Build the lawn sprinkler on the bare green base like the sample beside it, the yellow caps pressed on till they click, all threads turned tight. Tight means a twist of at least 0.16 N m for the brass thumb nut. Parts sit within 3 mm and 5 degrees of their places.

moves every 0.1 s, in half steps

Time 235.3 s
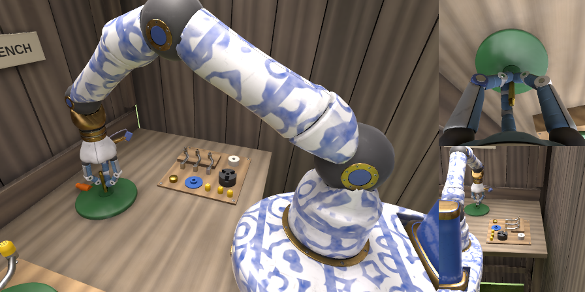C531 R420612381500600500535500406007t500490643i506508643m487494642e481508348

R500494500t500468505i529513504m477526505
R503494500i521508503m480521503
R502482501m491511500
R500468500m498505500
R500442500m501501500
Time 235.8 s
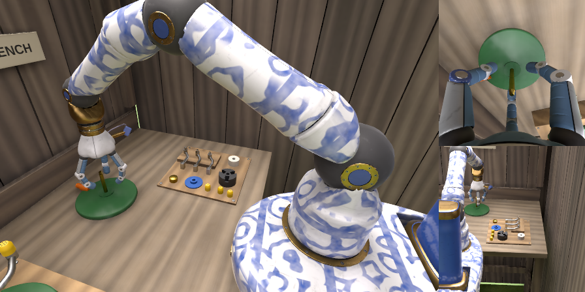C531 R420607381500600500535500406059t500463647i532518647m467519646e483505348

R506422502
R528424513500504500500
R555442524500510500500
R579474536500514500500
R594502543498518499500
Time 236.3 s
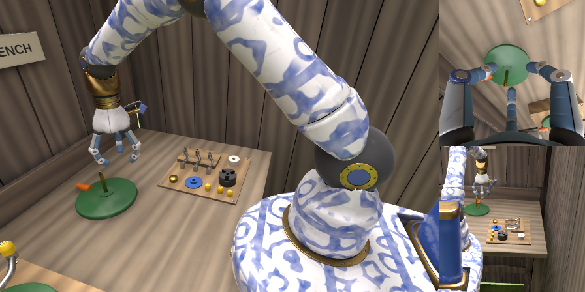C531 R434593387499600500527500404059t500463647i532518647m467519646e493493347

R597514545500520497500e535470508
R597516545500522497500e532474508
R599516544500522500500e534476512
R600516545500520500500
R599516544500520497500
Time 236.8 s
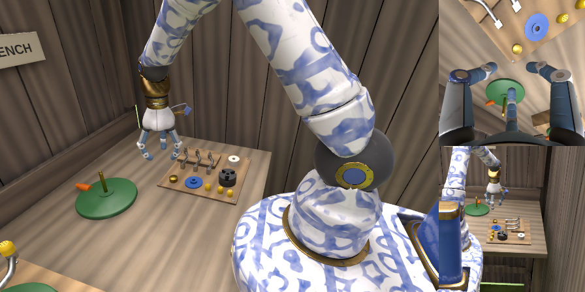C531 R460597400499600500507500400059t500463647i532518647m467519646e503485351

R599516544500522497500
R599516544501522498500
R599514544500520500500
R599516544500520500500
R597516545501520498500
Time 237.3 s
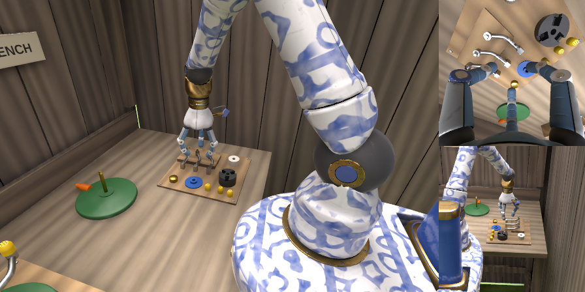C531 R487602412499600500487500401059t500463647i532518647m467519646e512482358

R599516544500520497500
R597516542498520499500e520504532
R593518541500514500500e524506534
R582520538501508498500e536506542
R558524526501504498500e535508539
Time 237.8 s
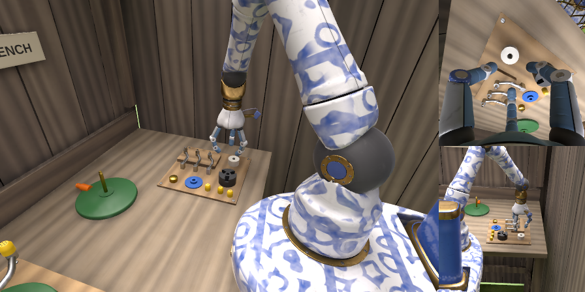C531 R511607423500600500474500403059t500463647i532518647m467519646e520483368

R530526514e525510530
R510516503e515506517
R503506500e508500506
hold
R500500500
hold
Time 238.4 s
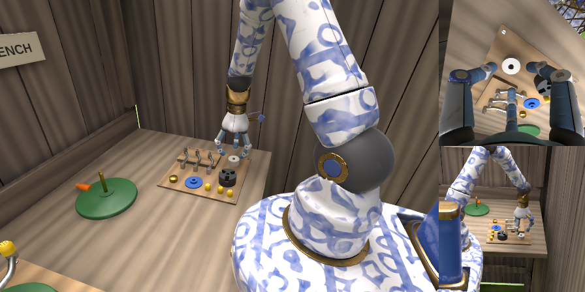C531 R514610424500600500474500403059t500463647i532518647m467519646e524485373

hold
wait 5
R502516501t500506500i495498500m504498500
R505530504e508514525
R503536505t500506500i495498500m504498500e510518529
R503536503t500506500i495497500m504498500e509518528
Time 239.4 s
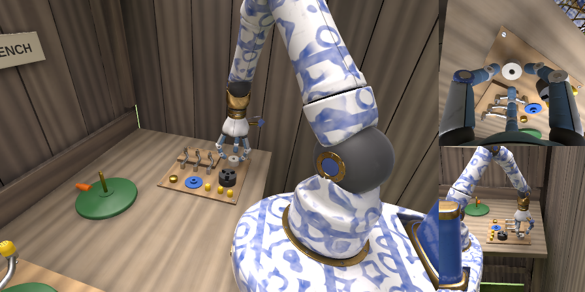C531 R514615425500600500474500403049t500469647i528516647m471517646e525487377

R500530500t500506500i495497500m504498500e505516522
R500520500t500506500i495497500m504498500e505510517
R500510500t500506500i495497500m504498500
Rt500506500i495497500m504498501
R500500500t500502499i497498499m502499499
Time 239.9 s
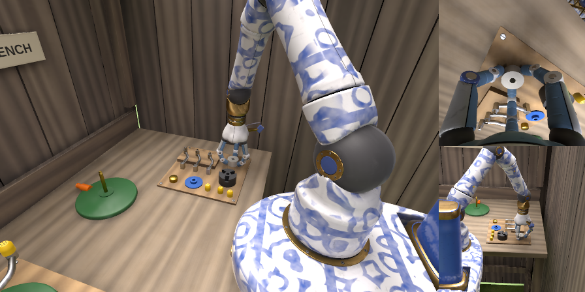C531 R514620425500600500474500403037t500476647i522513647m475515647e525490381

Rt500506497i492495496m508495497
Rt500509495i487492493m513492494
Rt500511495i486492493m514492494
R498496499
R497484497i487493494
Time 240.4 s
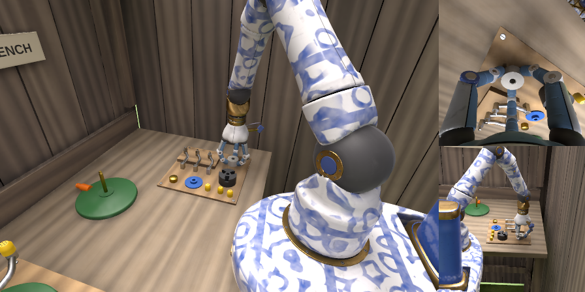C531 R514620425500600500474500403034t500478646i521512646m475514646e525490381

R489470494
R466458485
R440454472
R418462462
R407470456
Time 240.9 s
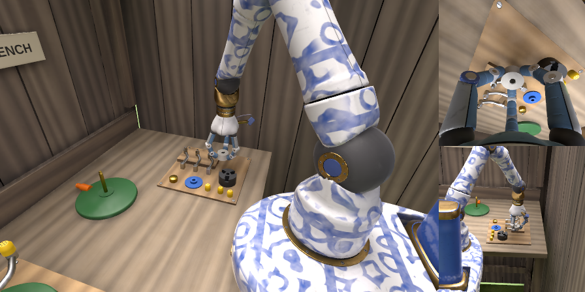C531 R502610419500600500474500403034t500478646i521512646m476514646e522484371

R403474455
R401476454t500509496i486494494m514493494
R400476455
R401478456
R403478455
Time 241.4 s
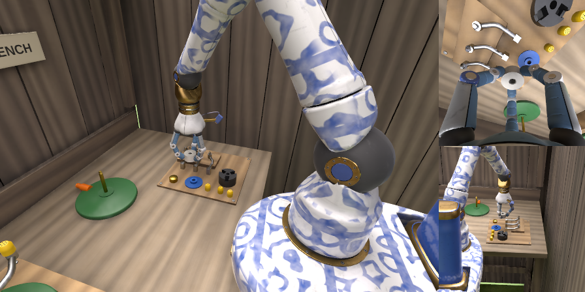C531 R476603406500600500474500403034t500478646i521512646m476514646e512484361

R403476455
R401476454e461514469
R401476454
R403478455
R403478455
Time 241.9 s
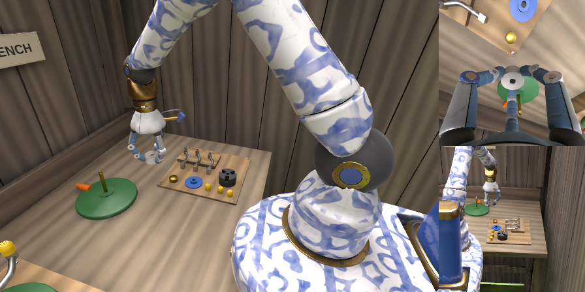C531 R449597394500600500474500403034t500478646i521512646m476514646e502487353

R403478455499502502500
R403476455
R406480457
R413488461
R439502471
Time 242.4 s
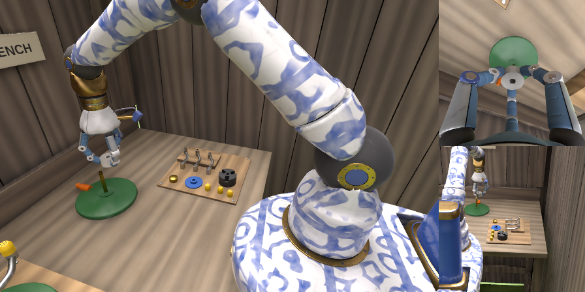C531 R423592382500600500473500404034t500478646i521512646m476514646e490497349

R463510483
R483508492
R496504499
hold
R502500501t500509497i486495494m515493494
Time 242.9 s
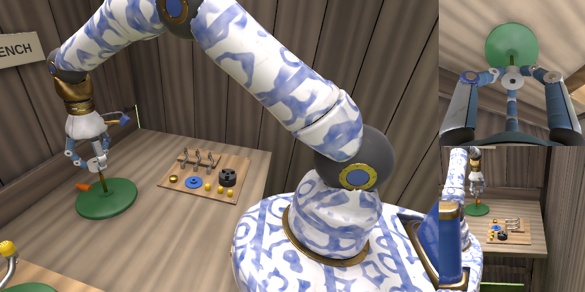C531 R418594379500600500474500404034t500478646i521512646m476514646e487500349

hold
hold
R502504501
R503508503t500507497i488495495m513495495
R503510503i488496495
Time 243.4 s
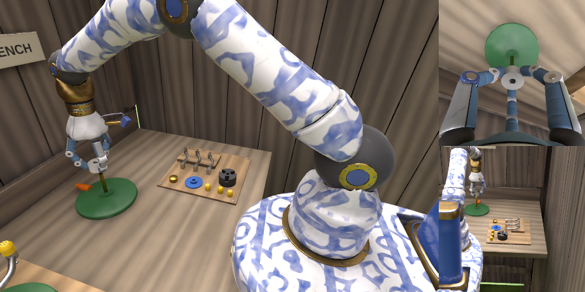C531 R419595379500600500474500404034t500478646i521513646m476514646e487500349

R503510503t500506498i489496496
R502512501m512495496
R502516501t500505498m511495496
R500518500
R500522500i489496496
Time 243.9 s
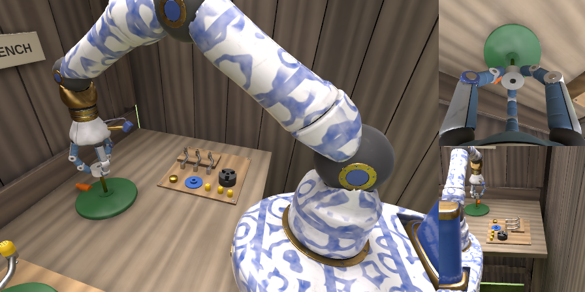C531 R419599380500600500474500404035t500477646i521513646m476514646e486501349

R500530500
R500538500
R500542500
R500544500
R501544498
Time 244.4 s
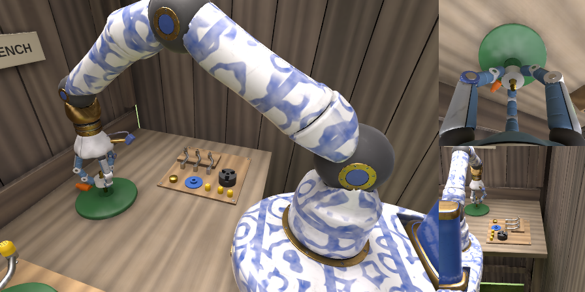C531 R419609380500600500474500404035t500477646i521513646m476514646e483506351

R500542500e484522497
R500530500i490497496
R500516500
R500506500t500505498
hold
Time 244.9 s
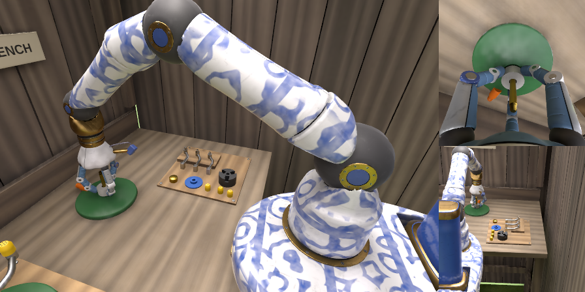C531 R419616380500600500474500404036t500477646i522513646m476515646e481509351

hold
R500500500t500502499i495498498m506498498
Rt500501500i499500500m500500501
R500498500t500499500i501501500m499500500
Rt500498500i501501500m499501500
R500496500t500498500i502501500m498501500
R500492500t500497500i502502500m498501500
R500480500t500490500i507504500m493504500
R500466500t500485500i512506500m488507500
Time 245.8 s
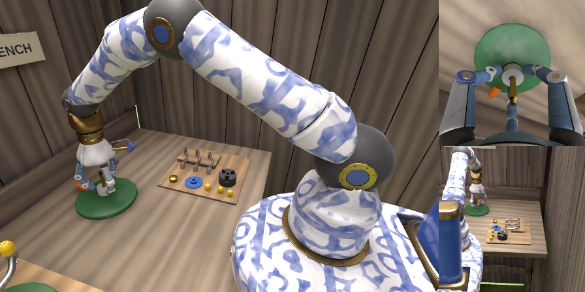C531 R419612380500600500474500404049t500469646i527516646m470518647e482508350

R500440500t500482500i514508500m486508500
R506420502m490505500
R529422505501498498500m496502500
R558440511501496498500
R583472515498494499500
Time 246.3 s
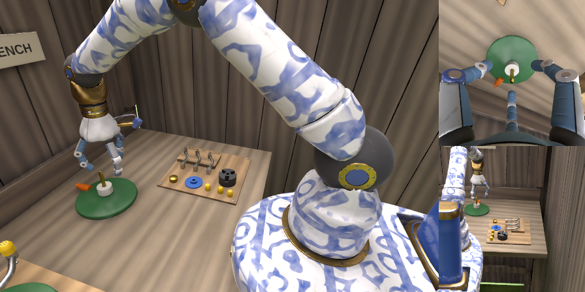C531 R427595382499600500475500403077t500454646i539523646m459523647e490496349

R599500521498494499500i501500500
R605512523498494499500
R606514524501494498500
R608514523501492498500
R606516521500492497500
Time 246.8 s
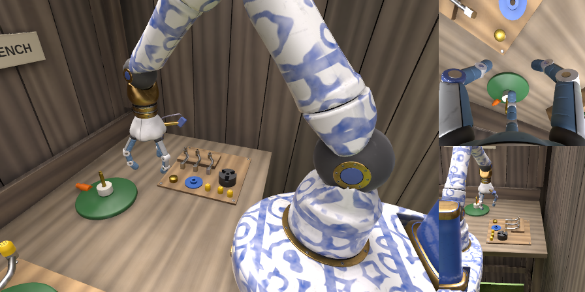C531 R456598388499600500482500402077t500454646i540523646m459523647e505484351

R606516521500494497500
R605514523500494500500e542478505
R605514523500494500500
R605514523500494497500
R605514523500494497500
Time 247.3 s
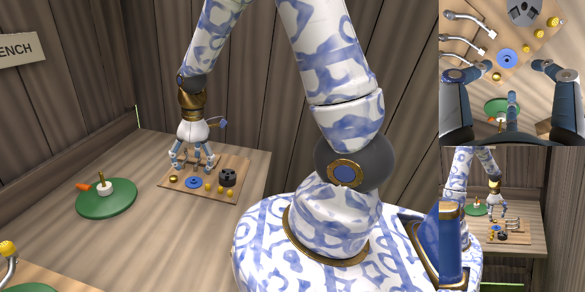C531 R485603394500600500488500401077t500454646i540523646m459523647e518478354

R606516521501492498500
R600516519
R589520518
R560524515498498499500
R532526508
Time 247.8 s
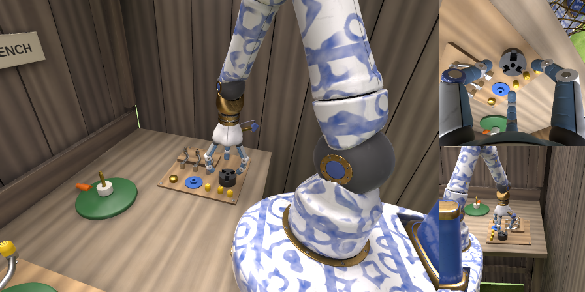C531 R507608399500600500492500400077t500454646i540523646m459523647e527476360

R512516502
R503506500
hold
hold
hold
R502510501t500505500i496498500m504498500
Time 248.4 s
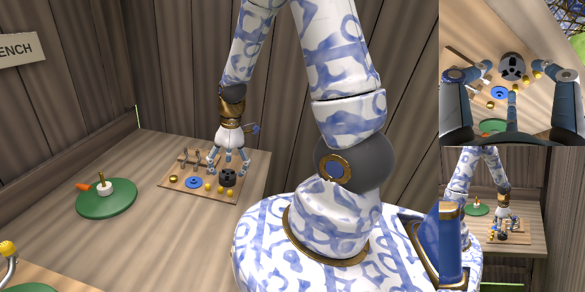C531 R508610399500600500492500400077t500454646i540523646m459523647e526477362

R503522500
R502528501t500505500i496498500m504498500
R500528500t500505500i496498500m504497500
R500522500t500505500i496497500m504497500
R500516500t500505500i496497500m505497500
